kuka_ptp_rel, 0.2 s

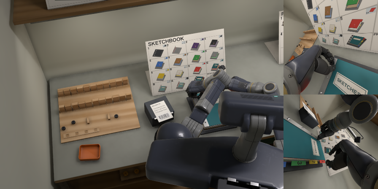R joints 2 49 -19 42 78 -61 -98, 658 27 97, 38 41 -83, 4 89 46, 9, tips 15 30 124, 15 64 126, 6 44 74, -10 40 66, -21 39 60. L joints -11 52 -12 44 -28 -97 90, 628 175 60, 0 1 -100, -26 -96 -1, 16, tips 16 -31 124, 24 -62 125, 6 -63 125, -10 -40 66, -21 -39 60. Torso joints 602. Base. Camera -494 141 1422, 61 18 -77, 23 -97 -4

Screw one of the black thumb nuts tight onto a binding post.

R: PTP_REL {A1 -0.01, A2 -0.04, A3 -0.02, A4 0.08, A5 -0.03, A6 0.02, A7 0.05}
L: PTP_REL {A1 2.99, A2 -5.10, A3 -2.80, A4 9.18, A5 2.04, A6 4.01, A7 -11.34}
L: GRIP(0.0)
L: SET_thumb({thumb_x 0.7, thumb_y -9.1, thumb_z -3.3})
L: SET_index({index_x -1.0, index_y 4.2, index_z -1.6})
L: SET_middle({middle_x 0.0, middle_y 3.3, middle_z -2.0})
L: SET_ring({ring_x 0.1, ring_y 0.0, ring_z -2.3})
L: SET_little({little_x 0.2, little_y 0.1, little_z -3.2})
